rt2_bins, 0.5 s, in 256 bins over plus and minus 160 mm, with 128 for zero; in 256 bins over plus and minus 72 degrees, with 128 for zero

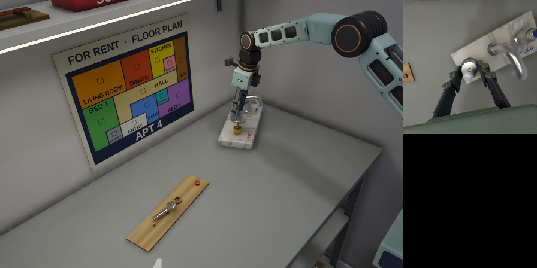R 706 -83 142, 19 5 -98, 27 -96 0, 41. Base. Camera 47 714 757, 61 -55 -57, -70 -71 -6

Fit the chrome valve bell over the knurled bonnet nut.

0 127 127 95 128 128 128 196 128 128 128
